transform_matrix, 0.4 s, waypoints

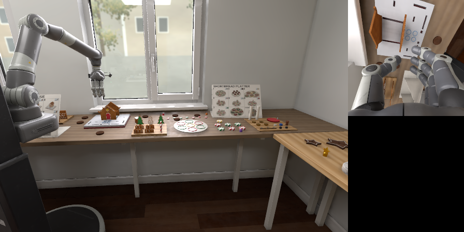R 595 12 243, -7 -2 -100, -86 -51 7, 24, tips 0 -25 176, 30 22 179, 0 22 178, -30 23 179. Base. Camera -480 -961 505, 90 31 -32, 32 -95 -1
matrix: 0.513 -0.856 -0.068 0.595 -0.858 -0.513 -0.025 0.012 -0.014 0.071 -0.997 0.243; gripper: 0.024; thumb: 0.000 -0.025 0.176; index: 0.030 0.022 0.179; middle: 0.000 0.022 0.178; ring: -0.030 0.023 0.179
base: 0.000 0.000 0.000

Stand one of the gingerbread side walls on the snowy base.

matrix: 0.843 -0.536 -0.050 0.574 -0.537 -0.843 -0.018 0.069 -0.032 0.042 -0.999 0.235; thumb: 0.000 -0.024 0.176; index: 0.030 0.022 0.178; ring: -0.030 0.022 0.178
